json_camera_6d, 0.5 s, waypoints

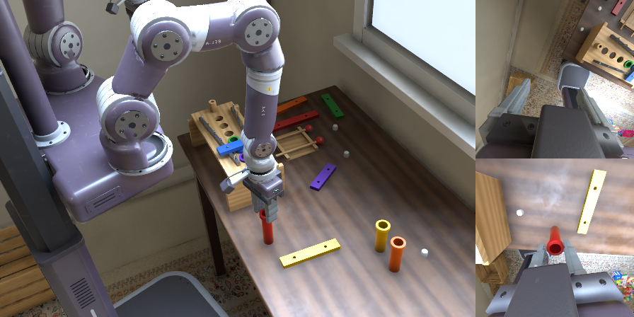R 67 129 1239, 10 75 65, 60 47 -64, 36. L -262 -346 1482, 10 75 65, 60 48 -64, 94. Base. Camera 1743, -10 -75 -65
{"right": {"position": [0.067, 0.129, 1.239], "rotation": [0.792, -0.458, 0.403, 0.601, 0.474, -0.643], "gripper": 0.036}, "left": {"position": [-0.262, -0.346, 1.482], "rotation": [0.797, -0.453, 0.400, 0.596, 0.479, -0.645], "gripper": 0.094}, "base": [0.000, 0.000, 0.000]}

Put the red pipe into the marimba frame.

{"right": {"position": [0.065, 0.112, 1.225], "rotation": [0.785, -0.463, 0.413, 0.612, 0.469, -0.638], "gripper": 0.000}, "left": {"position": [-0.262, -0.345, 1.482], "rotation": [0.797, -0.453, 0.401, 0.596, 0.478, -0.645], "gripper": 0.094}, "base": [0.000, 0.000, 0.000]}
